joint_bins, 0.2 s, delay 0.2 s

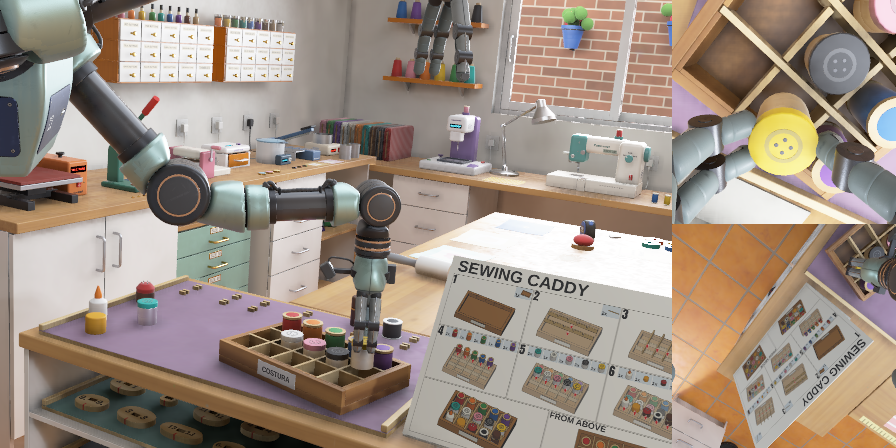R joints 107 -22 9 7 -115 -66, 625 4 1413, 0 0 -100, 0 100 0, 126, tips 0 -75 146, 12 74 147, -12 74 147. L joints 36 -3 58 -2 -94 -102, 604 212 950, 0 0 -100, 23 97 0, 33, tips 0 26 145, 12 -24 146, -12 -23 146. Torso joints 882. Base. Camera 245 -1092 1436, 22 95 -21, 98 -20 7

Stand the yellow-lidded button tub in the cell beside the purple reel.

126 128 131 127 127 128 255 128 128 128 128 128 128 128 128 128 129 128 122 128 133 128 37 128 128 128 128 128 128 128 128 128 128 128 128 128
